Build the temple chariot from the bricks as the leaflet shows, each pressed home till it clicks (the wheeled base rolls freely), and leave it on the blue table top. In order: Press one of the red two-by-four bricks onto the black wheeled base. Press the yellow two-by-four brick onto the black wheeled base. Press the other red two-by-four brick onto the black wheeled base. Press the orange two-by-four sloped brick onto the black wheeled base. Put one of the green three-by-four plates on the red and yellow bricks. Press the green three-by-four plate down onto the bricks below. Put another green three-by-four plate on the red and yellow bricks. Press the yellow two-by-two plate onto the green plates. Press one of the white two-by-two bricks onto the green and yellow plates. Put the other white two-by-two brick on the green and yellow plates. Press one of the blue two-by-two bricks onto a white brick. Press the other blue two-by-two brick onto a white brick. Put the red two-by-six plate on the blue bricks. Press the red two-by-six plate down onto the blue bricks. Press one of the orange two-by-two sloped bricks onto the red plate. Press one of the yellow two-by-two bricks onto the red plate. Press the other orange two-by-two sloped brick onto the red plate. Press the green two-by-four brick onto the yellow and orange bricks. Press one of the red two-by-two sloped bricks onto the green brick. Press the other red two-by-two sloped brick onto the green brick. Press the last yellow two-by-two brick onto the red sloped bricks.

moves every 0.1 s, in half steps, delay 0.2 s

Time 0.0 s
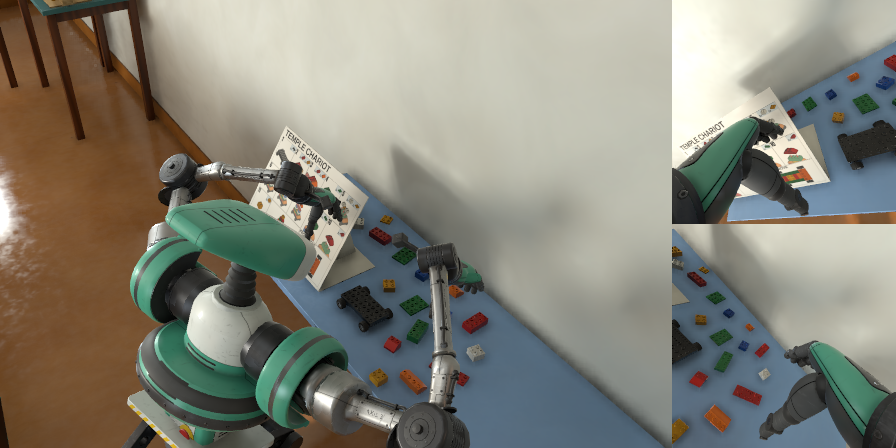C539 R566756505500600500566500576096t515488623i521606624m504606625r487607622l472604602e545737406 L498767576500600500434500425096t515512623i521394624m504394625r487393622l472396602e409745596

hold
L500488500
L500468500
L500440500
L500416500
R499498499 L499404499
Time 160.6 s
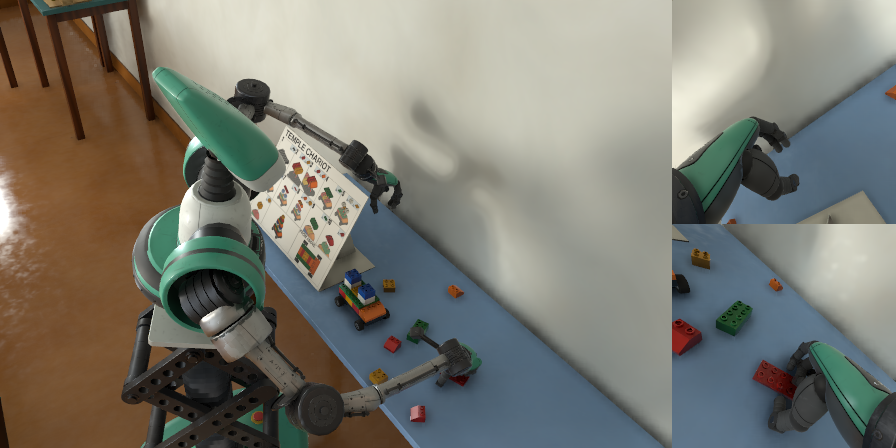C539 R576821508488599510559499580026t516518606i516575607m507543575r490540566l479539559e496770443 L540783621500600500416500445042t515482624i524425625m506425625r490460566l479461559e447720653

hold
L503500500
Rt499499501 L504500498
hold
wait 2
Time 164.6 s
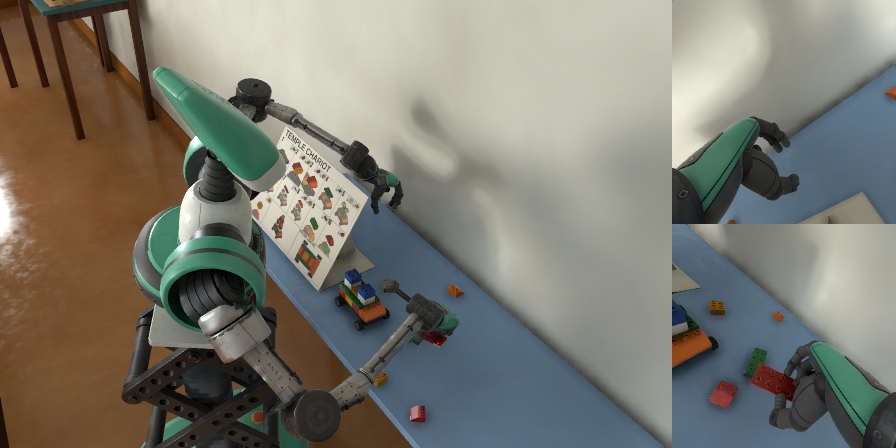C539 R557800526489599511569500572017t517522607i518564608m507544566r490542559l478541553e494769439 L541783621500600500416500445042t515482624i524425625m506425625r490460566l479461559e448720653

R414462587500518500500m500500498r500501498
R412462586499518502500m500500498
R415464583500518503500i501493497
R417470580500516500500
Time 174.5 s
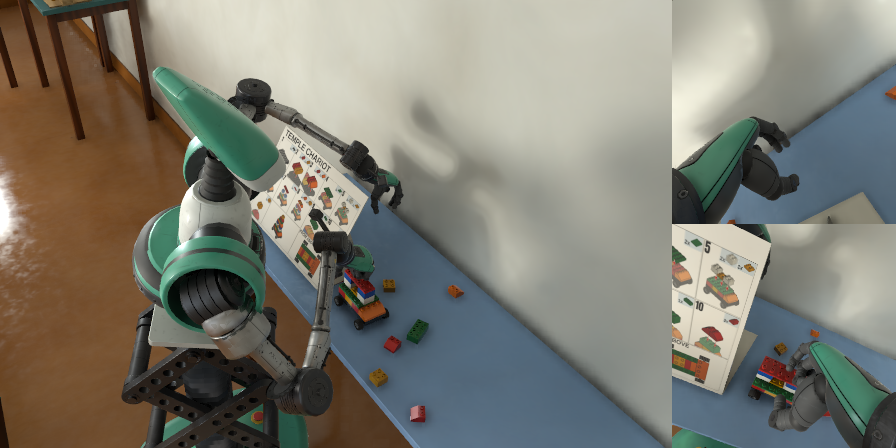C539 R514787557481596520586507550023t516520606i516574608m507543574r490540566l478540559e490781460 L541783621500600500416500445042t515482624i524425625m506425625r490460566l479461559e448720653

R509492492500496500500t500499500 L494484508500502500500t500504500i500496500m500496500
R521486481498490499500 L483472520500508500500
R542494459495480496500 L463472544500520500500
R561510439492470494500 L442484569500530500500
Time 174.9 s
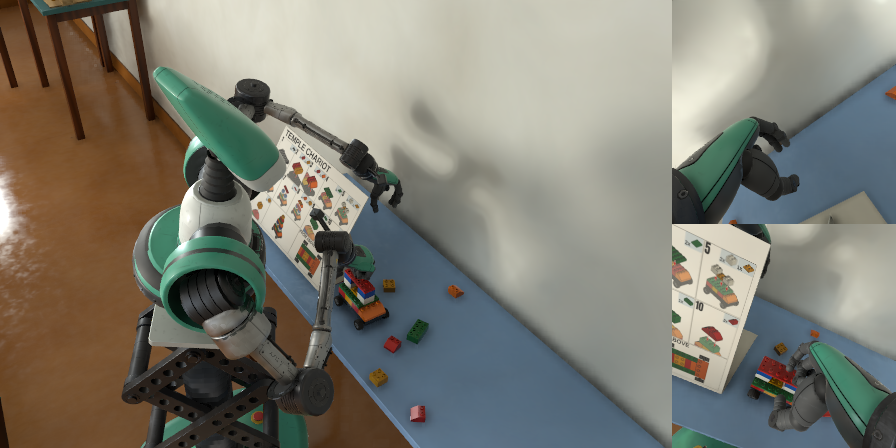C539 R516786555481596519585507553024t516520606i516574608m507543574r490540566l478540559e491780459 L540781623500600500415500447047t515484624i524422625m506422625r490460566l479461559e444721653

R580518424494462492500 L427494590499538502500
R588520417493458489500 L419500599499544502500
R590522411495456488500 L415502604500546500500e385546456
R590522411495454488500 L415502604501546498500e405540454
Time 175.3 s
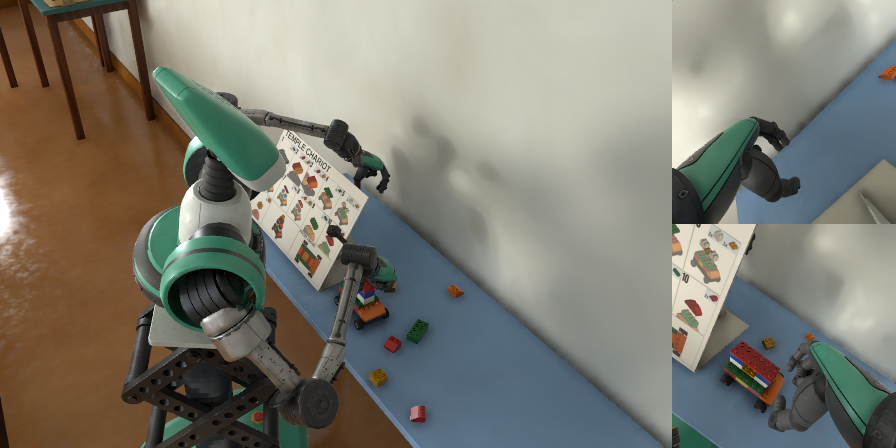C539 R530789541483598509570505571024t516519606i517574608m507543574r490540566l478540559e493774446 L527779639499600500405499470049t515485624i524421625m506421625r490460566l479461559e420732649

R592522410496454489500 L415502604500546500500e433530462
R590524411497454487500 L415502604500546500500e456520471
R589524413497454487500 L415504604500548500500e480518483
R586522413499456486500 L418502604500548500500e494514492
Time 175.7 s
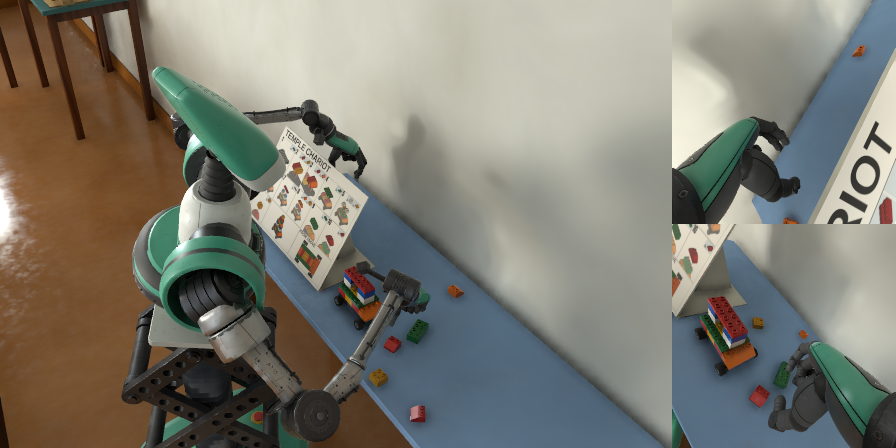C539 R547793525488599503548503588024t516519606i517574608m507543574r490540566l478540559e494768438 L512779658500600500400500496050t515485624i524421625m506421625r490460566l479461559e406737643

R577524421499460489500 L417510602502546501500e512508505
R568522432501466490500 L419516599502544501500e522500514
R547522453501474493500 L429548587502540501500e530500517
R527522471500484494500 L444578570500532500500e534504518
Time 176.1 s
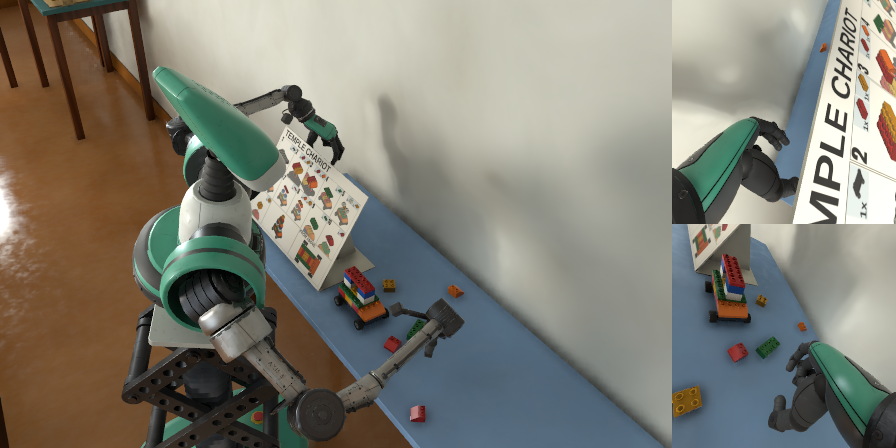C539 R565798507497600500518501598024t516519606i517574608m507543574r490540566l478540559e498763435 L493781681501600500405501531050t515485624i524421625m506421625r490460566l479461559e405740641

R513514488 L464596546502522501500e529508512
L481594523502512501500
L492576506
L496554502
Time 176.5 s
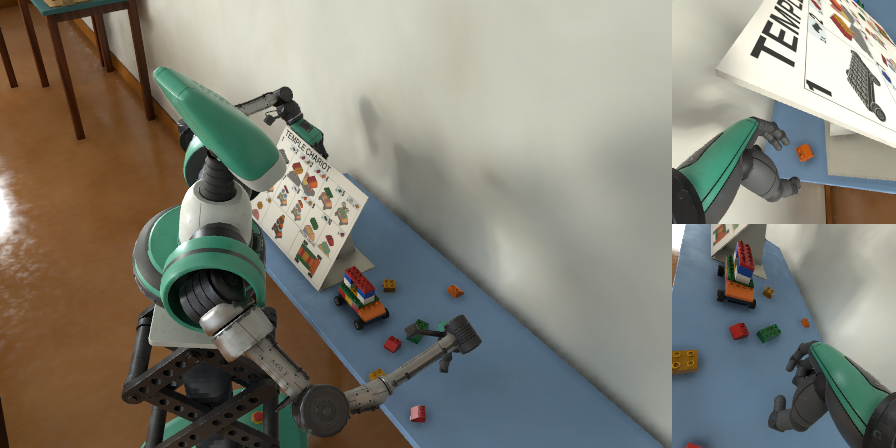C539 R569801503500600500511500599024t516519606i517574608m507543574r490540566l478540559e499762436 L485798692501600499412501547050t515485624i524421625m506421625r490460566l479461559e411742644

L500528500502500501500
hold
hold
hold
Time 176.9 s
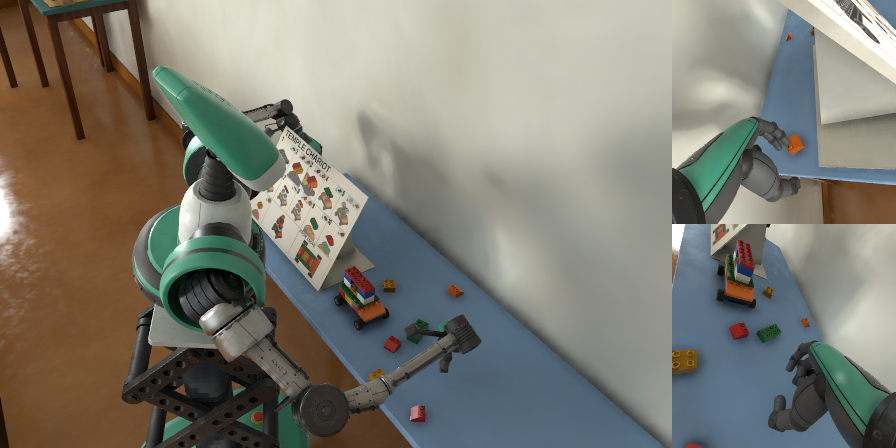C539 R569801503500600500511500599024t516519606i517574608m507543574r490540566l478540559e499762436 L484806692500600500412500547050t515485624i524421625m506421625r490460566l479461559e412743644

hold
hold
hold
L497500500
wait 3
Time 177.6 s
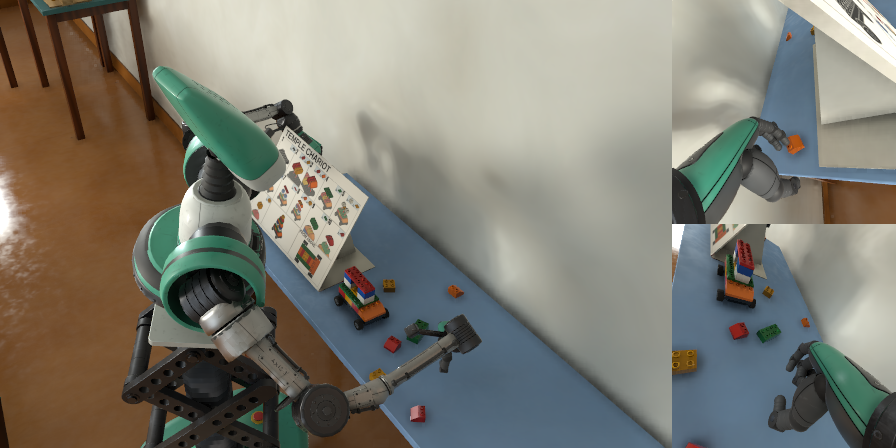C539 R569801503500600500511500599024t516519606i517574608m507543574r490540566l478540559e499762436 L484806692500600500412500547050t515485624i524421625m506421625r490460566l479461559e412743644

L509508502
L519516503500502500500
L525524505
L523528504
L514526502
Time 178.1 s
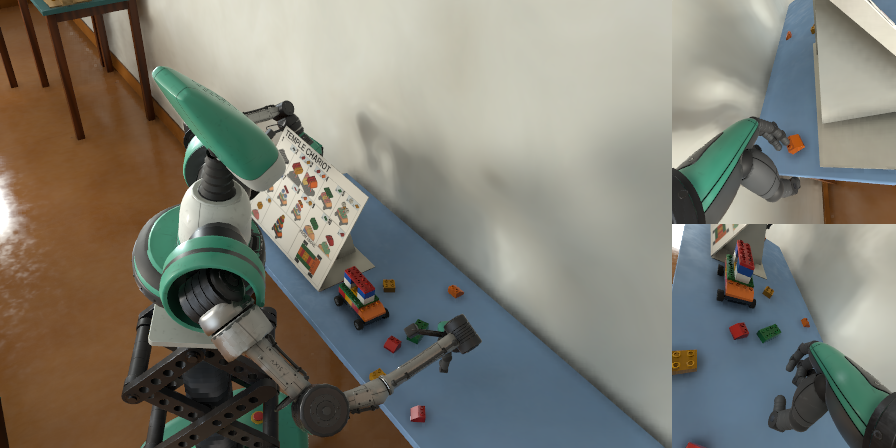C539 R569801503500600500511500599024t516519606i517574608m507543574r490540566l478540559e499762436 L486808692500600500412500548050t515485624i524421625m506421625r490460566l479461559e415743645

L504522501
L489512507
L477506512
L467502517
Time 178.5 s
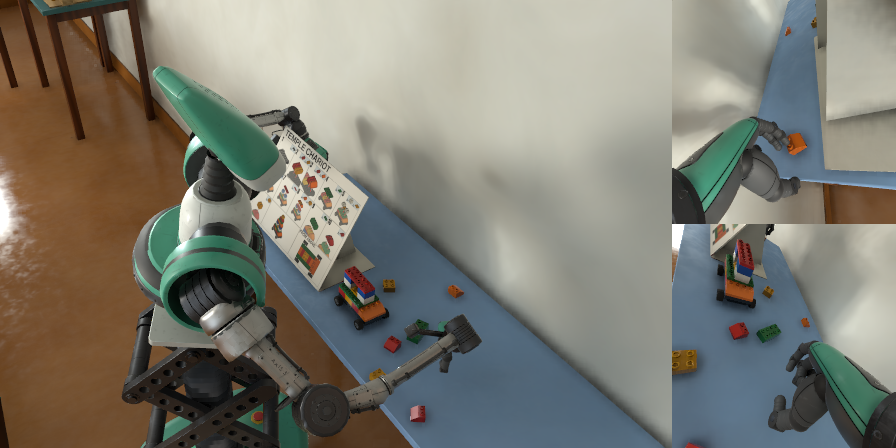C539 R569801503500600500511500599024t516519606i517574608m507543574r490540566l478540559e499762436 L489813693500600500412500548050t515485624i524421625m506421625r490460566l479461559e418744646

L465502517
L469502515
L470504514i499504501
L482494509
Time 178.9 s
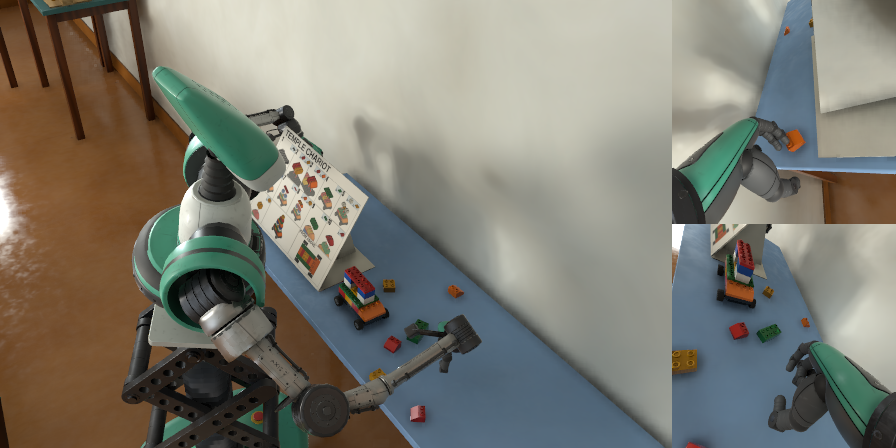C539 R569801503500600500511500599024t516519606i517574608m507543574r490540566l478540559e499762436 L484812696501600500412501548051t515485624i524418625m506421625r490460566l479461559e417744646

L494484500i499505501
L514486483i499504500
L524496468i500500499
L524502465
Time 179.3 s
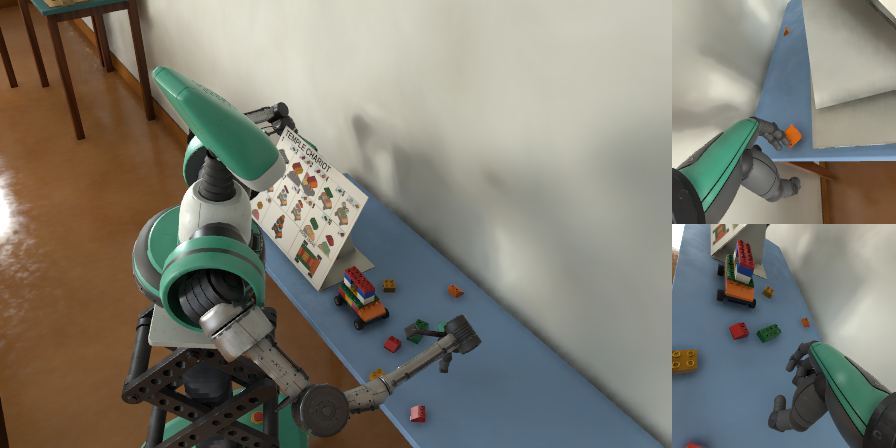C539 R569801503500600500511500599024t516519606i517574608m507543574r490540566l478540559e499762436 L481810697500600500412500548049t515486624i523422626m506421625r490460566l479461559e415743645

L519504474
L512502486i500499500
hold
hold
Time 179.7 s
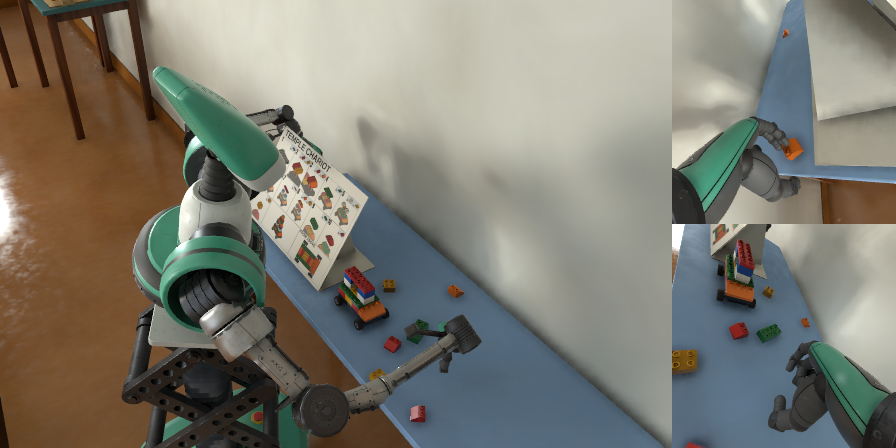C539 R569801503500600500511500599024t516519606i516574608m507543574r490540566l478540559e499762436 L485811691500600500412500548050t515486624i524422625m506421625r490460566l479461559e413744644

hold
hold
L500480500
L497462500496498502500
L493456502486490507500
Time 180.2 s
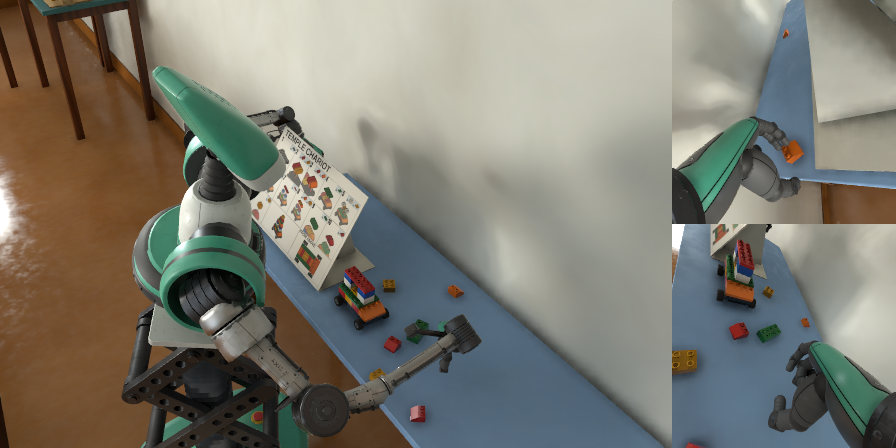C539 R569801503500600500511500599024t516519606i517574608m507543574r490540566l478540559e499762436 L485811691500600500412500548050t515486624i523421625m506421625r490460566l479461559e413743644

L489466501477482512500
L492490501478484510500
L493512502484488507500
L496516502
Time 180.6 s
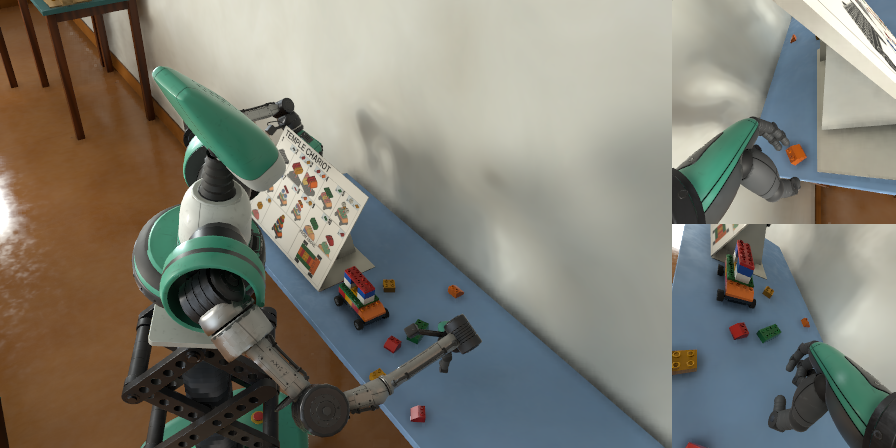C539 R569801503500600500511500599024t516519606i517574608m507543574r490540566l478540559e499762436 L484803690495599489409500541050t515486624i523421625m506421625r490460566l479461559e414741646

hold
L501500498500500500500
hold
hold
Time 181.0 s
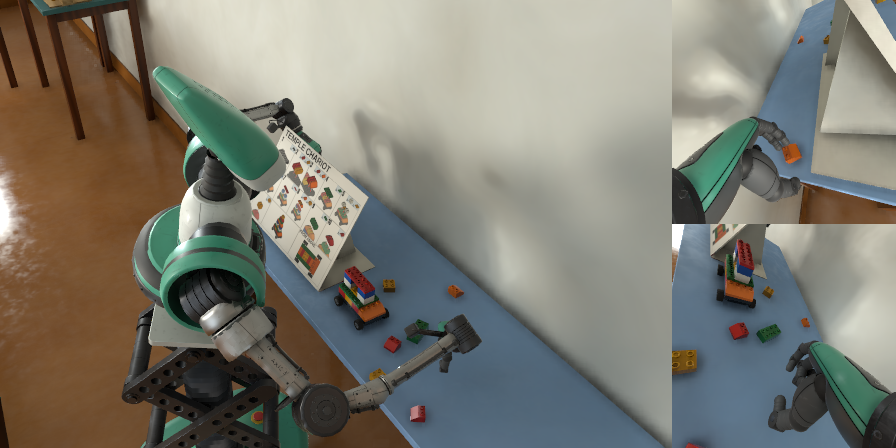C539 R569801503500600500511500599024t516519606i517574608m507543574r490540566l478540559e499762436 L483805690494599484407500537050t515486624i523421625m506421625r490460566l479461559e416741646

hold
L498516499
L500532497
L500538497
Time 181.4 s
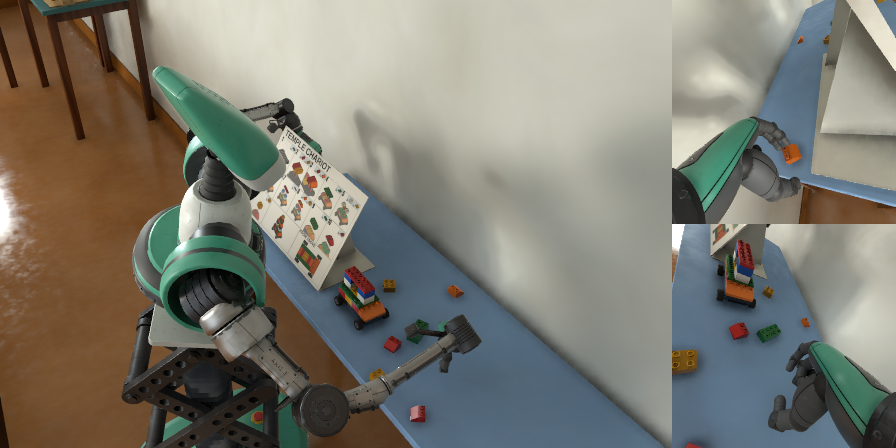C539 R569801503500600500511500599024t516519606i516574608m507543574r490540566l478540559e499762436 L483806690494598484407500537050t515486624i523421625m506421625r490460566l479461559e416741646

L500532500
L488520505
L477506509
L466502513
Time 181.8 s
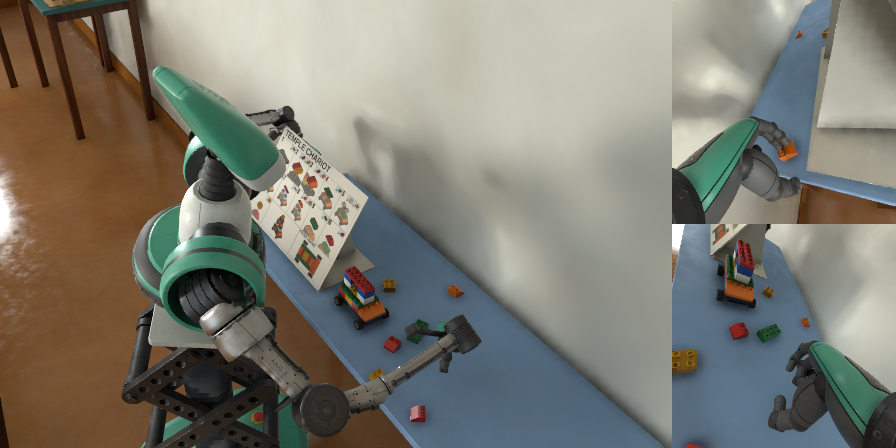C539 R569801503500600500511500599024t516519606i517574608m507543574r490540566l478540559e499762436 L483812690494598484407500537050t515486624i523421625m506421625r490460566l479461559e417742646

L463502513m500501501
L466502513
L471500510
L484490507
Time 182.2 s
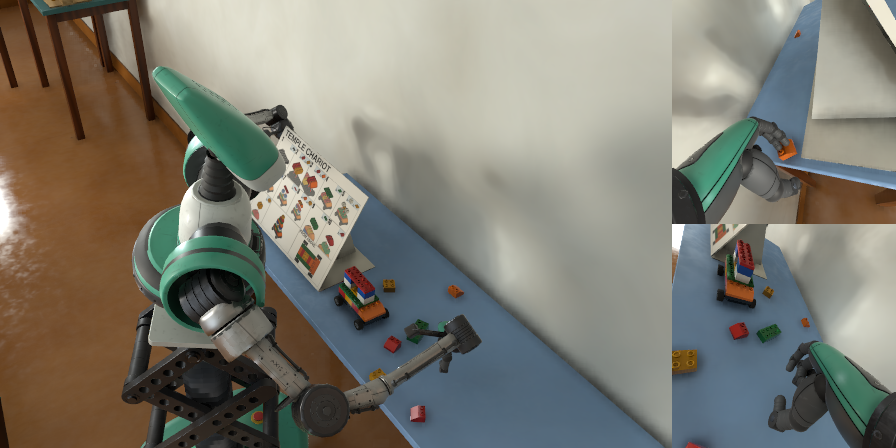C539 R569801503500600500511500599024t516519606i517574608m507543574r490540566l478540559e499762436 L476812693494599484407501537050t515486624i523421625m506420625r490460566l479461559e416743646

L496480502
L519484495
L536496488
L539504488
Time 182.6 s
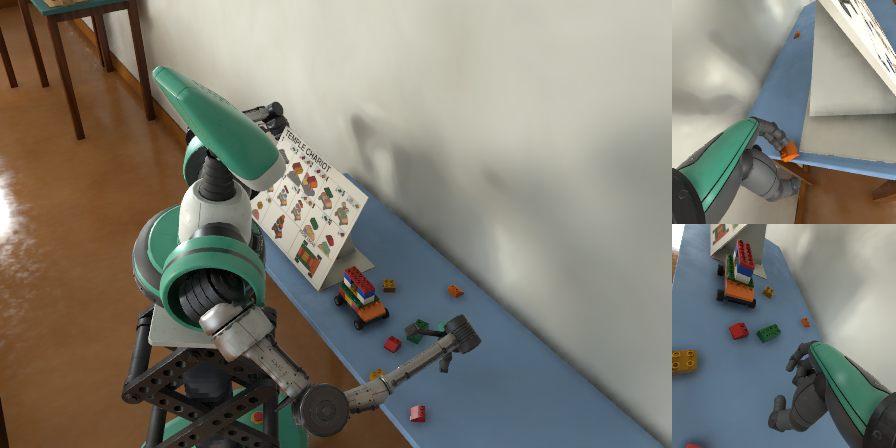C539 R569801503500600500511500599024t516519606i517574608m507543574r490540566l478540559e499762436 L475810694494599484407500537050t515486624i523421625m506421626r490460566l479461559e415742645

L531504492
L515502497
L504500498
hold
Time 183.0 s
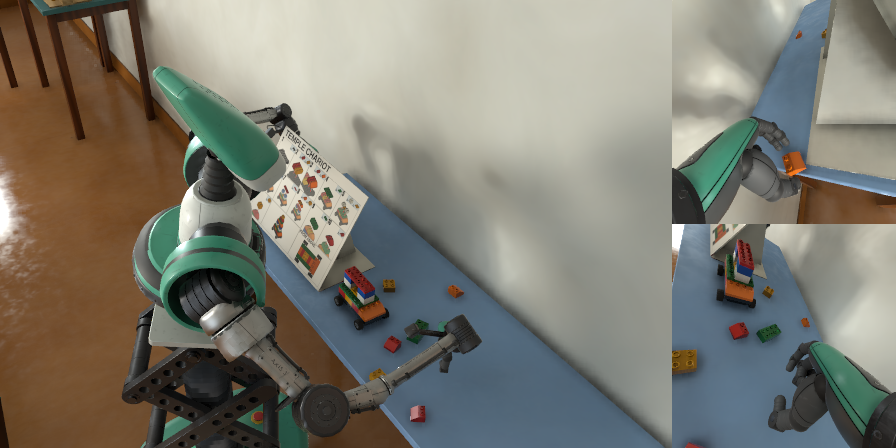C539 R569801503500600500511500599024t516519606i517574608m507543574r490540566l478540559e499762436 L482811692493598484407500538050t515486624i523421625m506421626r490460566l479461559e418742647

hold
hold
L503514500500502500500t500497500i500502500m500504500
L503530500500504500500t500495500i500505500m500506500
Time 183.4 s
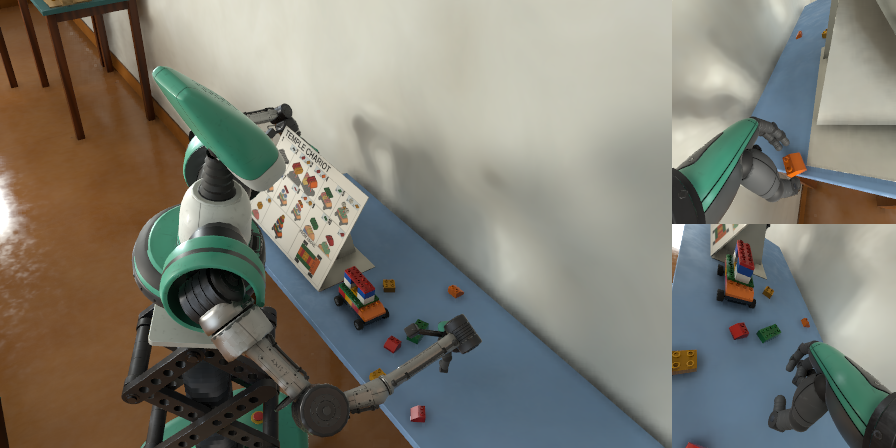C539 R569801503500600500511500599024t516519606i517574608m507543574r490540566l478540559e499762436 L482811691494598484407500537050t515486624i523421625m506421626r490460566l479461559e417742646

L503536500t500495500
L500530500t500495500i500505500m500506500
L498516499t500496500i500504500m500506500
L498506499t500496500i500504500m500506500
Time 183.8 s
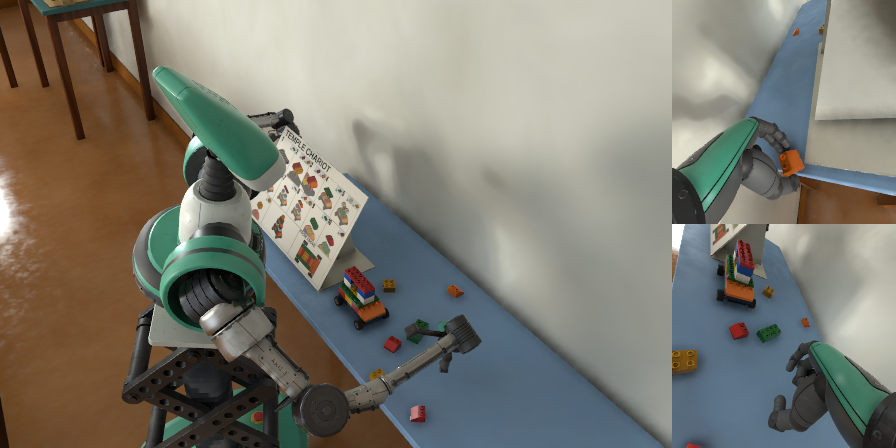C539 R569801503500600500511500599024t516519606i517574608m507543574r490540566l478540559e499762436 L482817692493598484408500539039t515481624i523426625m506428626r490460566l479461559e421743647

Lt500496500i500504500m500506500
Lt500496500i500504500m500506500
Lt500499500i500504500m500503500
Lt500500499i500504500m500500499
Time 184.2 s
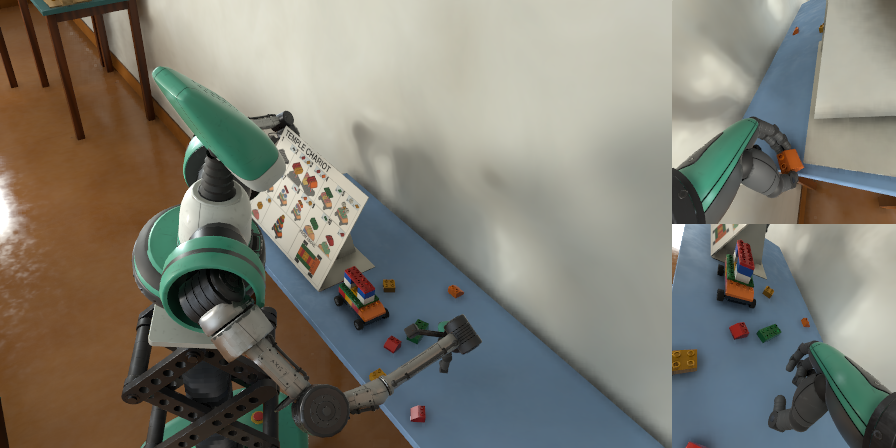C539 R569801503500600500511500599024t516519606i517574608m507543574r490540566l478540559e499762436 L482817691494599484408500539030t515477625i523431625m506433626r490460566l479461559e421743647

Lt500498499i501500500m500502499
Lt501486497i500504499m500507498r500500499l500500499
Lt502476494i499509497m499512496r500500497l500500497
Lt503469490i498514496m499516494l501500497
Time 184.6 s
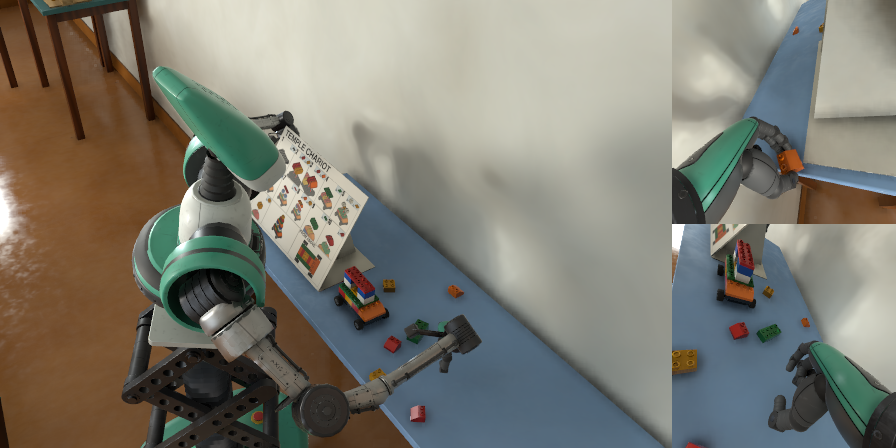C539 R569801503500600500511500599024t516519606i517574608m507543574r490540566l478540559e499762436 L482817691494599484408500539028t515477624i524433625m507433625r490460566l479461559e421743647

Lr500500497
Lr500500497l501499498
Ll501500498
Lr500500497l500500498
Lr500500497l500500498
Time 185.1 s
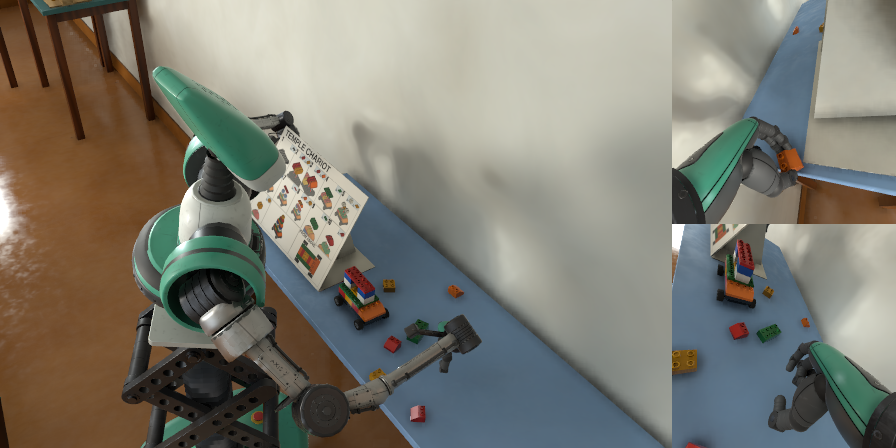C539 R569801503500600500511500599024t516519606i517574608m507543574r490540566l478540559e499762436 L482817691494599484408500539026t516474624i524433625m507434625r490460562l479460556e421743647

hold
Li498514495r500499497l500499498
hold
L497498500
L497480500i498514496r499499499l500499499
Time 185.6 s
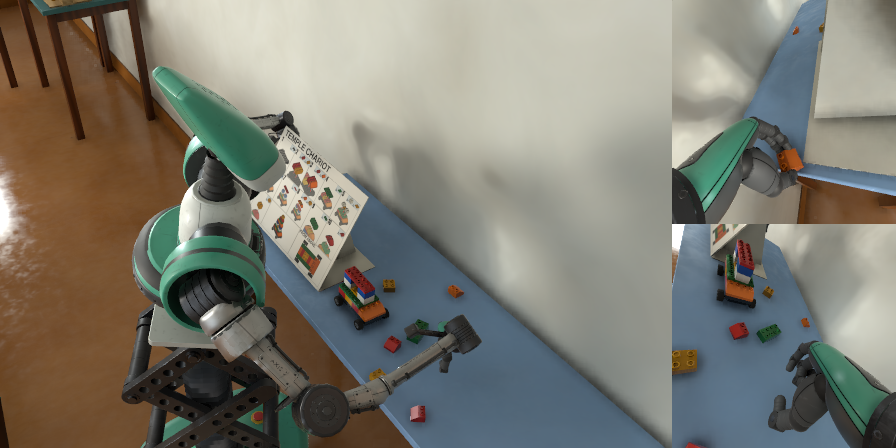C539 R569801503500600500511500599024t516519606i516574608m507543574r490540566l478540559e499762436 L482817691494599484408500539026t516474624i524434625m507434625r490459558l479460553e421743647

L500456500
L500428500t501478493i498510497m499511496l500499499e475488495
L501408498t501480494r500499499
L500398497500502500500t501477493i499511497m499512496
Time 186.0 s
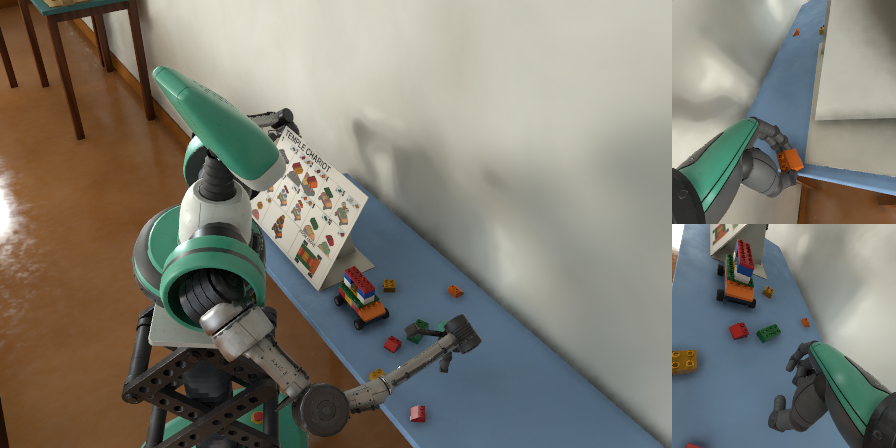C539 R569801503500600500511500599024t516519606i517574608m507543574r490540566l478540559e499762436 L482812692493599484408500539026t516475624i524434625m507434625r490458557l478458551e418742647

L501396496t502474491i499513496m500514495r500499499
L501396496499502502500t502471490i499514496m500515494
L504394495499504502500
L504392493
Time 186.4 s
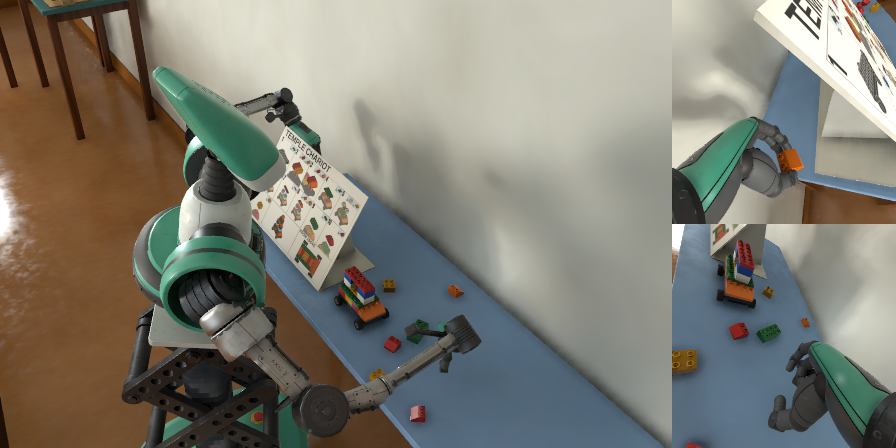C539 R569801503500600500511500599024t516519606i517574608m507543574r490540566l478540559e499762436 L482792691494599485408500540026t515475624i524434625m507434625r490457556l478458551e413738646

L506390490499506502500e509484508
L507388485499508502500e515488507
L510386482500510500500
R500498500 L513384472498514499500
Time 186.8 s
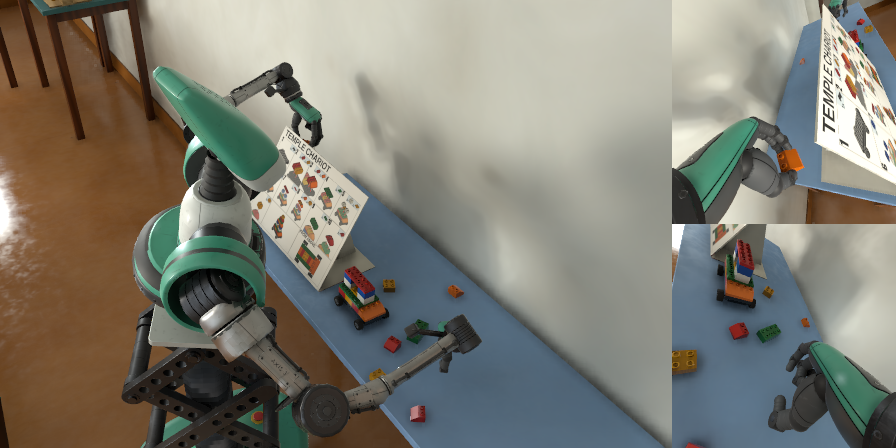C539 R569801503500600500511500599024t516519606i517574608m507543574r490540566l478540559e499762436 L483770689493599485410500543026t515475624i524434625m507434625r490457556l478458551e414734647

L518390460499520502500
L530408434499532502500
L540432408499544502500
L548466387499556502500
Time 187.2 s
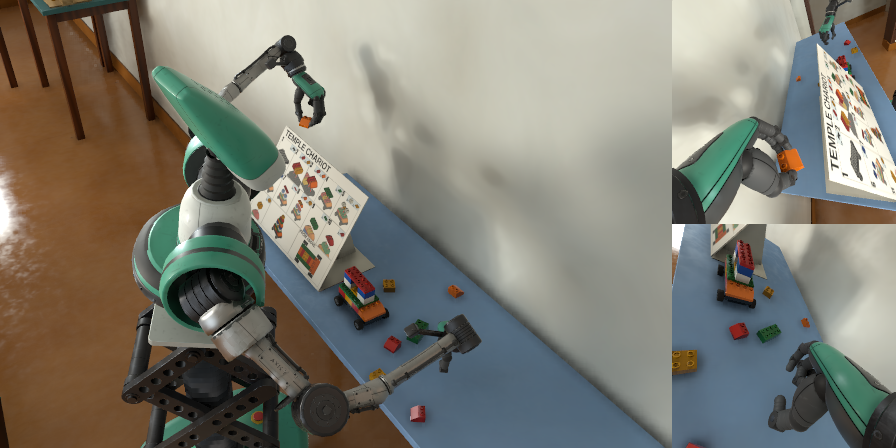C539 R569801503500600500511500599024t516519606i517574608m507543574r490540566l478540559e499762436 L485747683491599486415500552026t515475624i524434625m507434625r490457556l478458551e419730649

L555490376499562502500
L558504369497566500500e539488509
L557506367497566500500e546486510
L554506365498566499500t504471490m498515494
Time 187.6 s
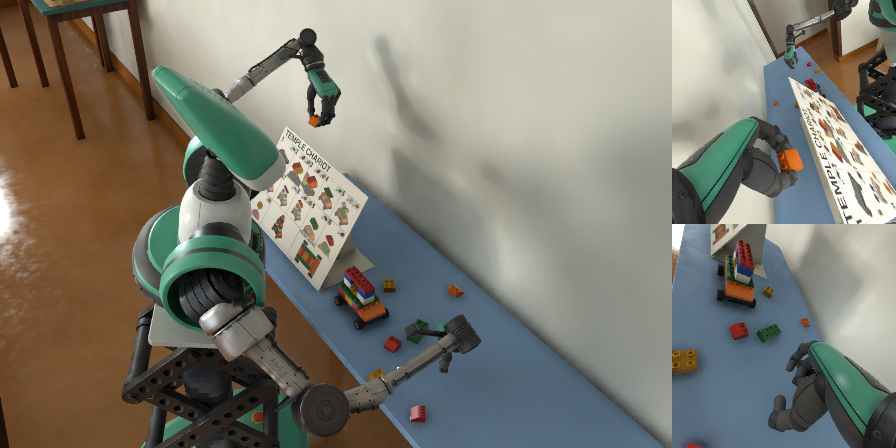C539 R569801503500600500511500599024t516519606i517574608m507543574r490540566l478540559e499762436 L495741660485599491441499581026t515475624i524434625m507434625r490457556l478458551e425726651

L552506363496566499500
L548508362496568499500
L545508363497568500500
L541510362497568500500
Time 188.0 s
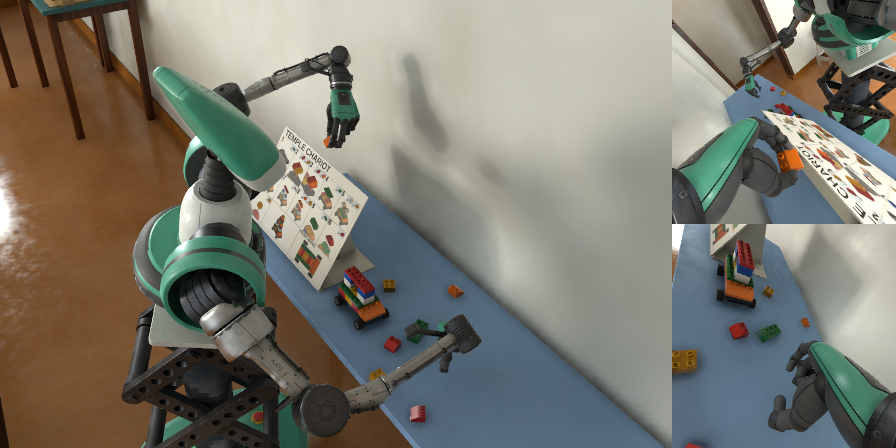C539 R569801503500600500511500599024t516519606i517574608m507543574r490540566l478540559e499762436 L505742634483598498484499599026t516475624i524434625m506434625r490457556l478458551e438721653

L537512359497568500500
L530514358498570499500e611458473
L525516359498570499500e617456460
L520520358496570499500e619460449
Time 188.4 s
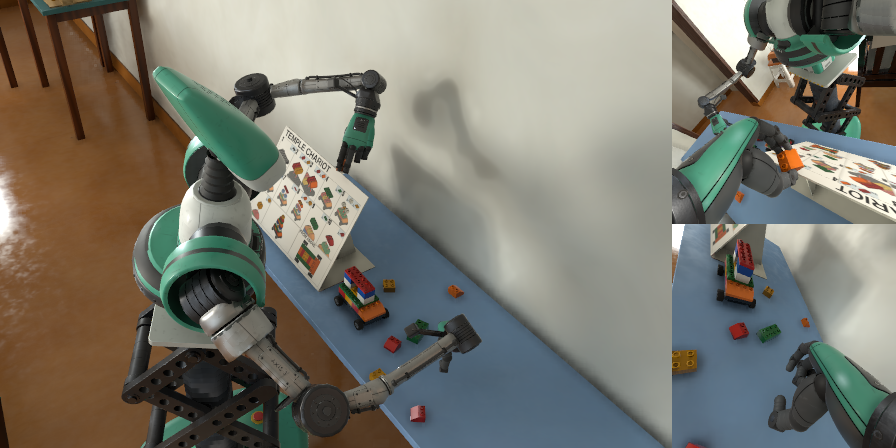C539 R569801503500600500511501599024t516519606i517574608m507543574r490540566l478540559e499762436 L513744606483598506531499595026t516475624i524434625m506434625r490457556l478458551e459713650

L516532362497568500500e622474435
L515560379497560500500e605490434
L510592404498548499500e590510437
L506620437497532500500e564534455
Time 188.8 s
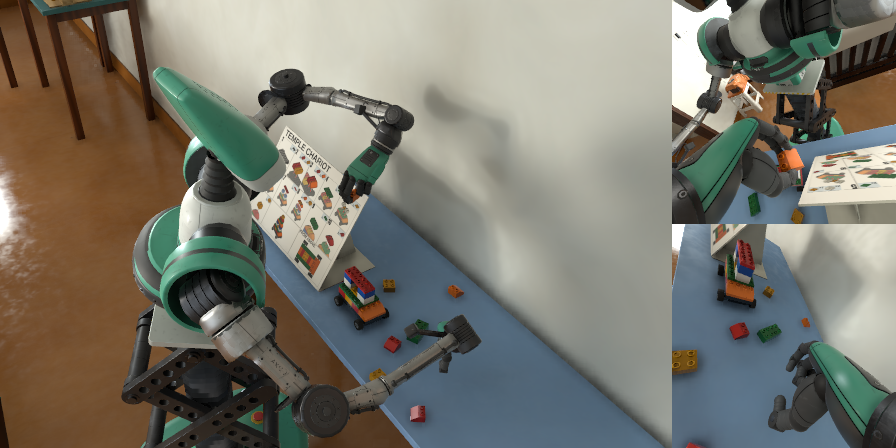C539 R569801503500600500511500599024t516519606i517574608m507543574r490540566l478540559e499762436 L516747582487598513568500574026t516475624i524434625m506434625r490457556l478458551e477707642

L502632463498520499500e540540471
L502630486t502471490i498514495e524546484
L500614494e513540490
L498590499498500499500e509536495
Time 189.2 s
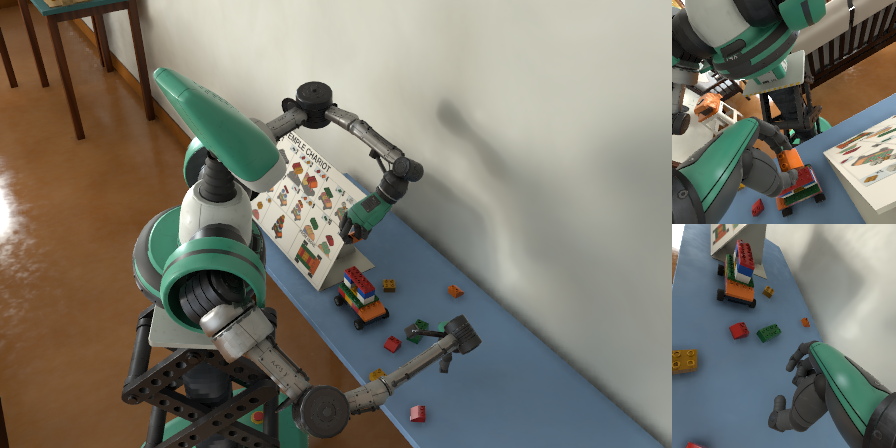C539 R569801503500600500511500599024t516519606i517574608m507543574r490540566l478540559e499762436 L518772567490598516585500553026t516475624i524434625m506434625r490457556l478458551e492714631

L500558500e505522497
L500530500498500499500
L500510500t500478494i498511497m500511496
Lt500479494i498510497m500510496
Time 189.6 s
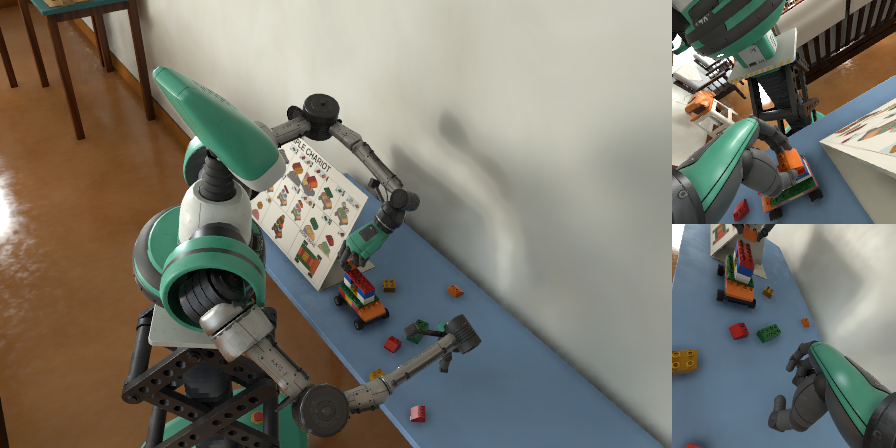C539 R569801503500600500511500599024t516519606i517574608m507543574r490540566l478540559e499763436 L518789567491598515585500553026t516475624i524434625m506434625r490457556l478458551e494720630

hold
hold
hold
hold
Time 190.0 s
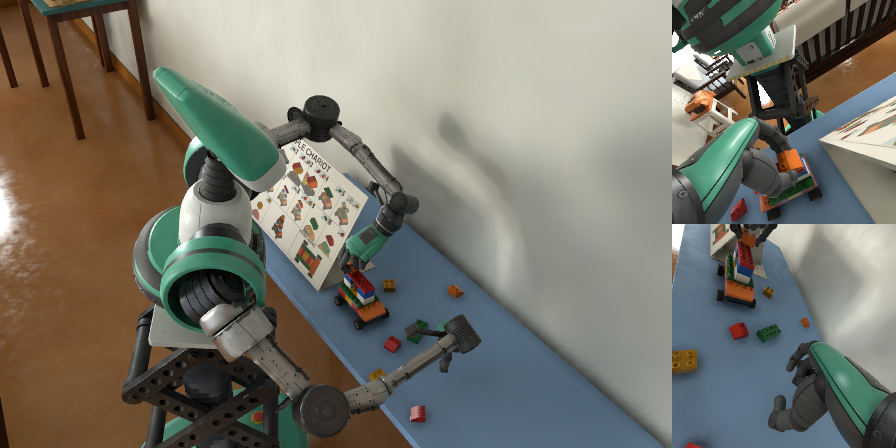C539 R569801503500600500511500599024t516519606i517574608m507543574r490540566l478540559e499762436 L518789567491598515585500553026t515475624i523434625m506434625r490457556l478458551e494720630

L500502500498502499500
L500504497495504496500
L500504497494506498500
hold
L500502500
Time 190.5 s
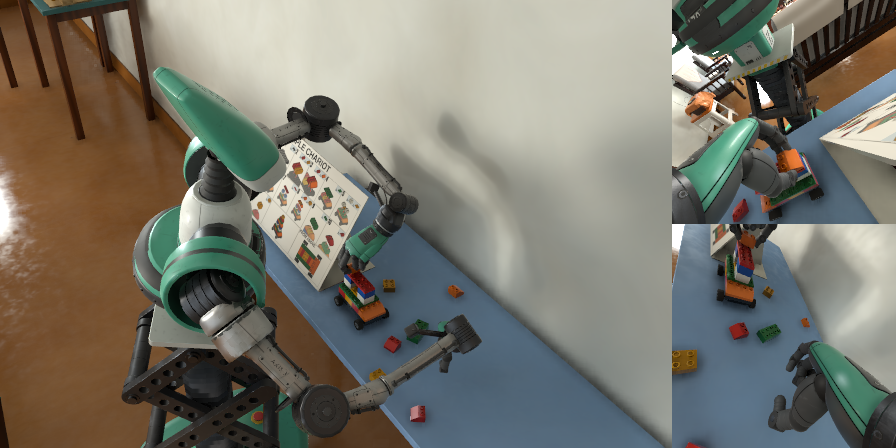C539 R569801503500600500511500599024t516519606i517574608m507543574r490540566l478540559e499762436 L518790566493599513586500551026t515475624i523434625m506434625r490457556l478458551e494720630

L500502500
L500504500
hold
L497502497
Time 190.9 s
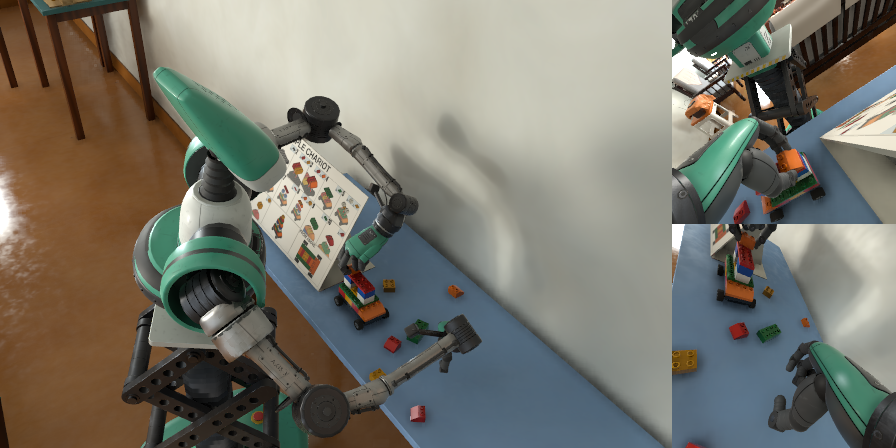C539 R569801503500600500511500599024t516519606i517574608m507543574r490540566l478540559e499762436 L518791566493599512586500550026t515475624i523434625m506434625r490457556l478458551e494720630

L494502498
L496504499
L500506500
L502512501t502476493i499511497m500511496
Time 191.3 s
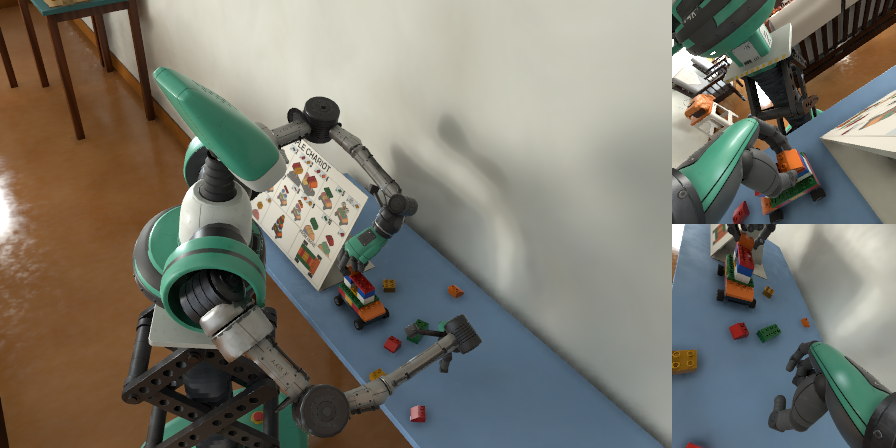C539 R569801503500600500511500599024t516519606i517574608m507543574r490540566l478540559e499762436 L518791566493599512586500550026t515475624i523434625m506434625r490457556l478458551e494721630

L500516500t502473491i499512496m500513495
L499520502t502470490i499514496m499514495
L499520502
L499518502
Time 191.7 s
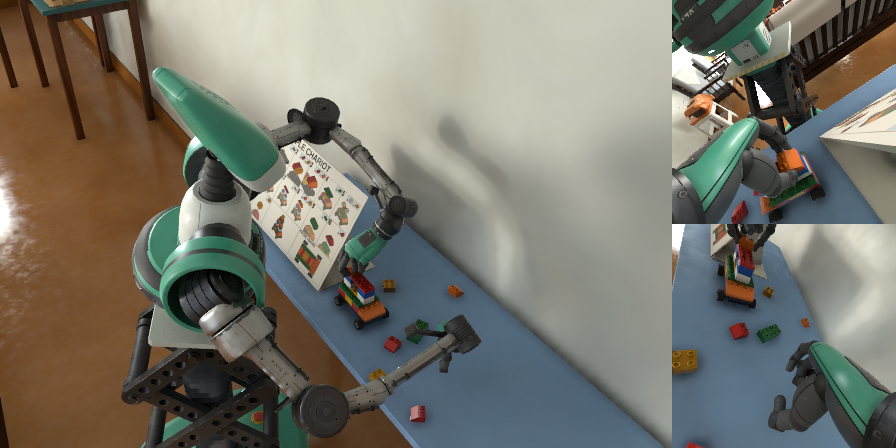C539 R569801503500600500511500599024t516519606i517574608m507543574r490540566l478540559e499762436 L518792566493599512587500550026t515475624i523434625m507434625r490457556l478458551e494721630

Lt503470489i498513496m499514494
L499510502
L499502502
L499502502
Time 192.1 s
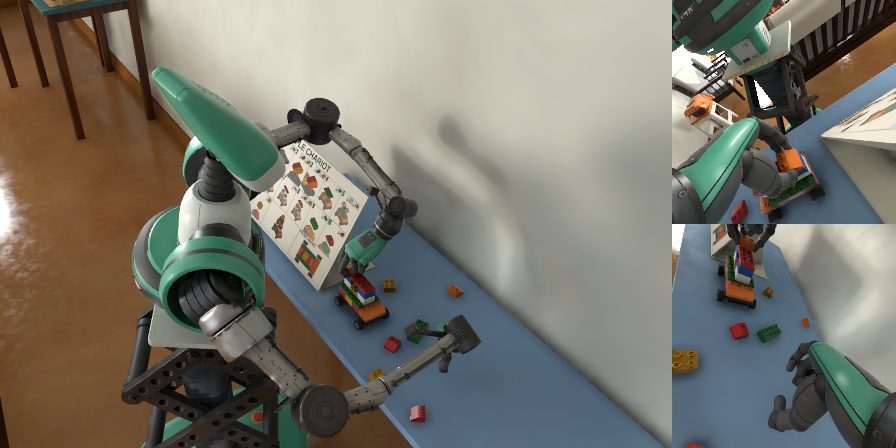C539 R569801503500600500511500599024t516519606i517574608m507543574r490540566l478540559e499762436 L518792566493599512587500550026t515475624i523434625m506435625r490457556l478458551e494721630

L499502502
hold
hold
hold
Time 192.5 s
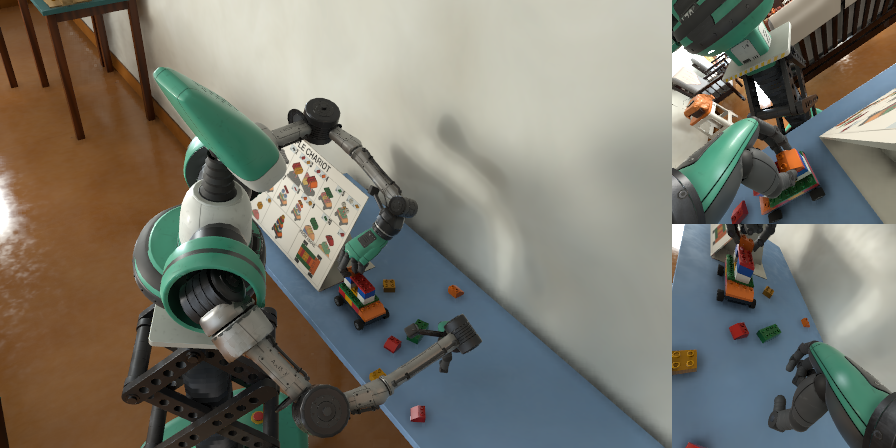C539 R569801503500600500511500599024t516519606i517574608m507543574r490540566l478540559e499763436 L518792566493599512587500550026t515475624i523434625m506434625r490457556l478458551e494722630

hold
Rt500500502i500502502m499500501
Rt501495510i500509511m499502514
Rt502484516i503521516m498512534
Rt500474514i503526512m499542546
Rt499476507i506520505m501555535
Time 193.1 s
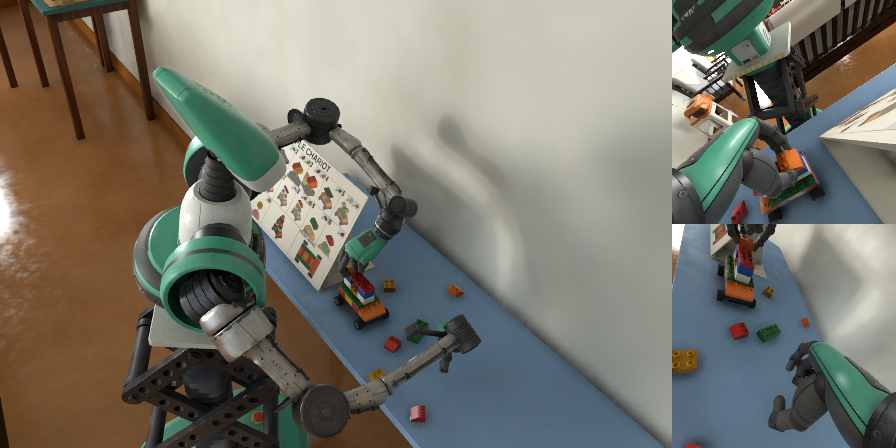C539 R569801503500600500511500599030t517517613i516580616m506543583r490540566l478540559e499762436 L518792566493599512587500550026t515475624i523434625m506434625r490457556l478458551e494721630

Rt500485501i505510500m502548516
Rt498494500m502526502
Rt498497500i502501500m500511500
hold
